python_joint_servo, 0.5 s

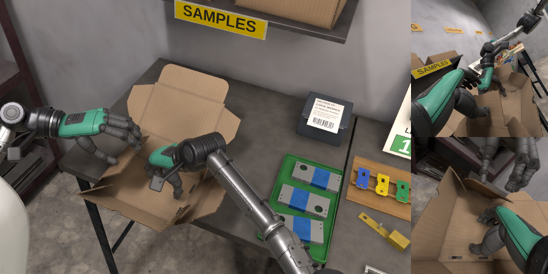R joints 70 24 -75 85 76 -55 -17, 513 50 867, 1 -1 -100, 32 95 0, 58, tips 15 10 124, 21 81 125, 4 85 125, -12 85 122, -28 87 109. L joints 16 20 5 106 89 -74 -54, 487 134 963, 22 -63 -75, -35 66 -66, 60, tips 14 -11 124, 21 -85 125, 4 -85 125, -12 -85 122, -27 -88 109. Torso joints 261. Base. Camera 80 -227 1549, 64 27 -71, 42 -91 3
right.servo_j([1.227, 0.424, -1.316, 1.485, 1.325, -0.966, -0.296])
right.gripper.move(0.058)
right.move_thumb(0.015, 0.010, 0.124)
right.move_index(0.021, 0.081, 0.125)
right.move_middle(0.004, 0.085, 0.125)
right.move_ring(-0.012, 0.085, 0.122)
right.move_little(-0.028, 0.087, 0.109)
left.servo_j([0.280, 0.350, 0.092, 1.844, 1.561, -1.300, -0.939])
left.gripper.move(0.060)
left.move_thumb(0.014, -0.011, 0.124)
left.move_index(0.021, -0.085, 0.125)
left.move_middle(0.004, -0.085, 0.125)
left.move_ring(-0.012, -0.085, 0.122)
left.move_little(-0.027, -0.088, 0.109)
torso.move(0.261)
base.move(0.000, 0.000, 0.000)

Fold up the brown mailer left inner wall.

right.servo_j([1.219, 0.419, -1.325, 1.464, 1.328, -0.968, -0.311])
right.gripper.move(0.059)
right.move_thumb(0.014, 0.010, 0.124)
right.move_index(0.020, 0.082, 0.126)
right.move_ring(-0.012, 0.086, 0.122)
left.servo_j([0.236, 0.521, 0.272, 1.967, 1.497, -1.325, -0.615])
left.gripper.move(0.096)
left.move_thumb(0.016, 0.016, 0.122)
left.move_index(0.021, -0.106, 0.124)
left.move_middle(0.004, -0.106, 0.125)
left.move_ring(-0.013, -0.107, 0.122)
left.move_little(-0.028, -0.103, 0.102)
